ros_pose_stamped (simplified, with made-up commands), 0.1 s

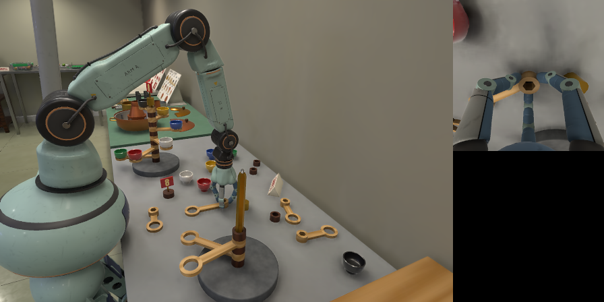R 423 18 22, 0 1 -100, 45 -90 0, 31, tips 0 -22 147, 21 12 147, -20 12 147. Base. Camera 67 -743 595, 39 83 -40, 91 -42 2
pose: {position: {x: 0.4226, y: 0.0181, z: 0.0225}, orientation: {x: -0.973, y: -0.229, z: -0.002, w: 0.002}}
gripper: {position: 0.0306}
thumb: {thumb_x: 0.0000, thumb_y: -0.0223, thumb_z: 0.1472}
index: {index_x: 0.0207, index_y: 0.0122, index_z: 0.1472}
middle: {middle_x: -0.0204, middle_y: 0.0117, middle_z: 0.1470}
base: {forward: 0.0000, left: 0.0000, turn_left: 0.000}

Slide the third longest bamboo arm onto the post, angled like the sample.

pose: {position: {x: 0.4214, y: 0.0135, z: 0.0485}, orientation: {x: -0.972, y: -0.237, z: -0.003, w: 0.002}}
gripper: {position: 0.0129}
thumb: {thumb_x: 0.0000, thumb_y: -0.0107, thumb_z: 0.1417}
index: {index_x: 0.0065, index_y: 0.0035, index_z: 0.1401}
middle: {middle_x: -0.0067, middle_y: 0.0035, middle_z: 0.1399}
